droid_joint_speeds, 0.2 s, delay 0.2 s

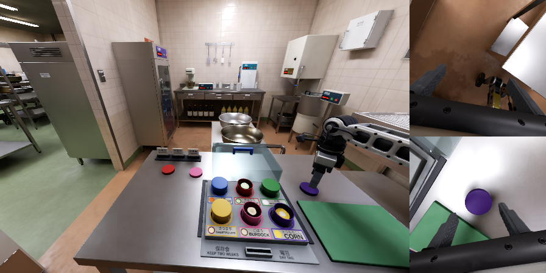R joints 85 63 -83 76 -93 91 -33, 486 -437 64, 0 0 -100, 71 -70 0, 74. L joints 111 94 -79 118 -81 113 41, 307 428 219, 14 4 -99, 26 -96 -1, 110. Torso joints 374. Base. Camera 132 -6 428, 89 -6 -45, -7 -100 0

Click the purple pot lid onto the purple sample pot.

[-0.11, -0.03, -0.02, -0.06, -0.02, -0.13, -0.03, 0.33, 0.00, 0.00, 0.00, 0.00, 0.00, 0.00, 0.00, 0.00, 0.000, 0.000, 0.000, 0.00]
